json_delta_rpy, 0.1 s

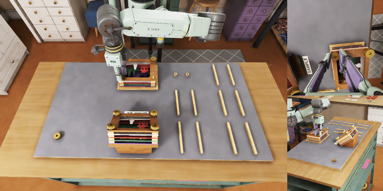R 536 -168 956, 0 0 -100, -94 34 0, 23. Base. Camera 997 -160 1508, -52 10 -85, 22 98 -2

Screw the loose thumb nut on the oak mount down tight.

{"arm": {"rotation": {"roll": 0.0, "pitch": 0.0, "yaw": -11.5}, "grip": 0.12}}
